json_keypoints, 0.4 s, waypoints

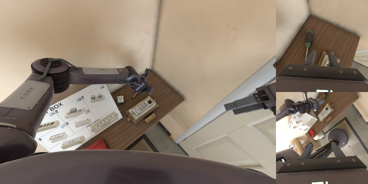R 311 -293 424, 0 62 -79, 15 -78 -61, 65. L 581 -25 123, 47 -23 -85, -45 -89 -1, 44. Base. Head 4 57. Camera 125 1 775, 55 4 -84, 7 -100 0
{"right": {"points": [311.6, -367.2, 518.6, 304.7, -259.9, 450.3, 317.3, -326.3, 398.1]}, "left": {"points": [524.9, 2.9, 224.9, 566.9, -53.9, 122.6, 596.0, 3.3, 123.0]}, "base": [0.0, 0.0, 0.000], "head": [0.070, 0.987]}

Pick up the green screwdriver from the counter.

{"right": {"points": [288.4, -371.1, 423.4, 277.7, -248.5, 401.8, 295.1, -277.6, 340.8]}, "left": {"points": [613.6, 50.5, 178.0, 655.7, -6.5, 75.9, 685.4, 50.4, 76.6]}}
